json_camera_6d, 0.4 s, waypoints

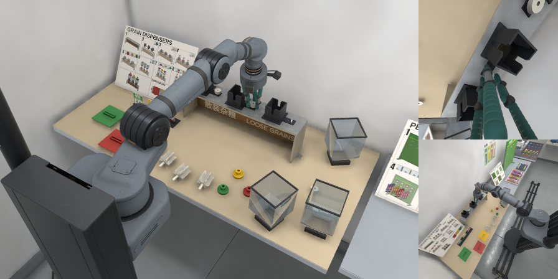R 178 -147 1569, 9 54 83, -67 -59 46, 27. Base. Camera 1164, -1 -72 -69
{"arm": {"position": [0.178, -0.147, 1.569], "rotation": [-0.737, 0.600, -0.311, -0.670, -0.586, 0.456], "gripper": 0.027}, "base": [0.000, 0.000, 0.000]}

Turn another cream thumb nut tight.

{"arm": {"position": [0.178, -0.147, 1.570], "rotation": [-0.723, 0.612, -0.321, -0.684, -0.573, 0.451], "gripper": 0.034}, "base": [0.000, 0.000, 0.000]}
